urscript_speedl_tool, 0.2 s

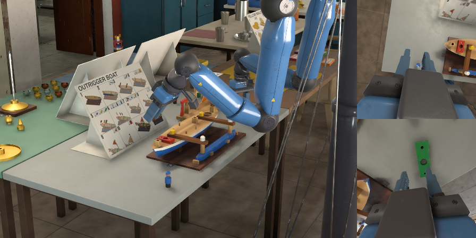R 269 834 2410, 0 100 0, 88 1 47, 41. L -86 638 1761, -49 82 29, 51 1 86, 30. Base. Camera 901, 0 35 94, 100 0 0

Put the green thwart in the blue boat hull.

speedl(in_tool([0.031, 0.084, 0.045, 0.01, 0.01, 0.04]), a=5) # right
rq_move(126) # right
speedl(in_tool([0.000, 0.000, 0.000, 0.00, 0.00, 0.00]), a=5) # left
rq_move(173) # left
set_base([0.000, 0.000, 0.00])
